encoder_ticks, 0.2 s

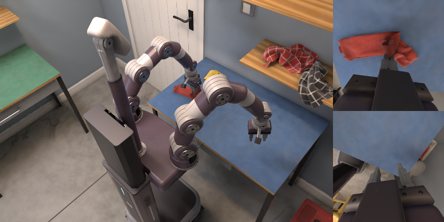R joints 31 10 20 111 8 33 -77, 378 -362 952, 14 1 -99, 63 -78 8, 50. L joints -5 36 23 88 4 26 -2, 507 144 831, 11 -4 -99, -6 -100 4, 4. Torso joints 661. Base. Camera -384 -659 2066, 41 51 -76, 70 -71 -9
2405,2161,2274,3310,2141,2422,1171,50,1994,2458,2313,3051,2096,2342,2025,4,661,0,0,2048

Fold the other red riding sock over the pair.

2405,2161,2274,3311,2141,2422,1170,50,1995,2456,2314,3053,2099,2341,2020,0,661,0,0,2048
